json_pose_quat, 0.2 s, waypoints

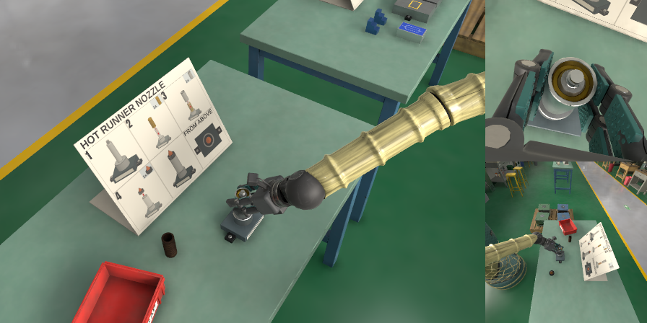R 783 -444 103, 68 -22 -70, -30 -95 1, 39. Camera 591 240 1067, 18 -63 -75, -96 -27 0
{"arm": {"position": [0.783, -0.444, 0.103], "rotation": [0.063, 0.910, -0.138, 0.385], "gripper": 0.039}}

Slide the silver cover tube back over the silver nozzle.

{"arm": {"gripper": 0.072}}
